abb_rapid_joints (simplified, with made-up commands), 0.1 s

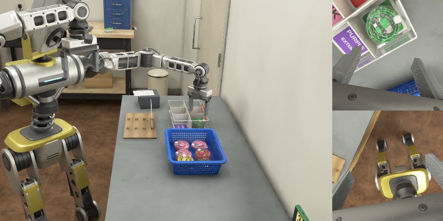R joints 140 11 -90 92 -40 97 -95, 278 22 419, 0 0 -100, 0 -100 0, 110. L joints 34 86 -36 71 -93 87 -102, 350 622 110, 0 1 -100, 100 8 0, 77. Torso joints 447. Base. Camera 1290 -627 805, -62 67 -41, 72 69 4
T_ROB_R: MoveAbsJ [140.1,11.0,-89.5,92.4,-40.1,96.9,-95.2], v10, fine, tool0;
T_ROB_R: g_MoveTo 110.0;
T_ROB_L: MoveAbsJ [34.0,86.3,-36.1,71.0,-92.6,87.0,-102.1], v10, fine, tool0;
T_ROB_L: g_MoveTo 77.0;
Set_torso [447.1];
Set_base [0.0,0.0,0.0];

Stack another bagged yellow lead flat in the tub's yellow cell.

T_ROB_L: MoveAbsJ [36.8,82.1,-35.2,76.8,-96.8,90.3,-93.9], v300, fine, tool0;
Set_base [-0.2,0.0,0.0];
